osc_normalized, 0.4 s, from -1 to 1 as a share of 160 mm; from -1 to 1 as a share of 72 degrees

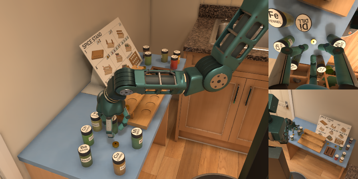R 547 30 91, 0 -1 -100, -80 59 0, 34, tips 0 -25 152, 22 12 152, -22 12 152. Base. Camera 446 626 680, 3 -82 -57, -100 -2 -3

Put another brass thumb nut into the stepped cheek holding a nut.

[-0.001, -0.001, -0.263, 0.000, 0.000, 0.000, 0.54, 0.000, 0.000, 0.000, 0.000, 0.000, 0.000, 0.000, 0.000, 0.000, 0.000, 0.000, 0.000]
